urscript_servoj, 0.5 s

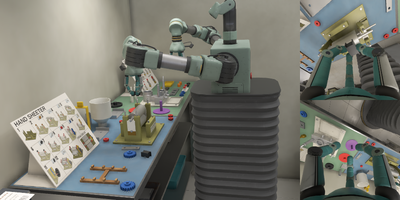R joints 117 73 -91 124 -118 133 99, 345 -359 269, -1 0 -100, 7 100 0, 40, tips 0 -36 147, 21 12 147, -21 13 146. L joints 104 20 -93 94 -113 110 -51, 495 51 222, 2 0 -100, 1 -100 0, 20, tips 0 25 148, 12 -9 147, -11 -9 147. Torso joints 388. Base. Camera -42 1666 669, 26 -92 -28, -96 -26 -7
servoj([2.0394, 1.2673, -1.5937, 2.1661, -2.0644, 2.3270, 1.7299]) # right
rq_move(182) # right
set_thumb([0.000, -0.036, 0.147]) # right
set_index([0.021, 0.012, 0.147]) # right
set_middle([-0.021, 0.013, 0.146]) # right
servoj([1.8176, 0.3473, -1.6154, 1.6473, -1.9779, 1.9272, -0.8865]) # left
rq_move(219) # left
set_thumb([0.000, 0.025, 0.148]) # left
set_index([0.012, -0.009, 0.147]) # left
set_middle([-0.011, -0.009, 0.147]) # left
set_torso([0.388])
set_base([0.000, 0.000, 0.0000])

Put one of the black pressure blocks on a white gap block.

servoj([2.0396, 1.2653, -1.5918, 2.1680, -2.0627, 2.3272, 1.7339]) # right
rq_move(183) # right
set_middle([-0.021, 0.012, 0.146]) # right
servoj([1.7012, 0.2435, -1.5968, 1.6680, -2.0656, 1.8785, -0.7436]) # left
rq_move(246) # left
set_thumb([0.000, 0.005, 0.139]) # left
set_index([0.005, 0.003, 0.141]) # left
set_middle([-0.003, 0.004, 0.140]) # left
set_base([0.000, 0.000, -0.0002])
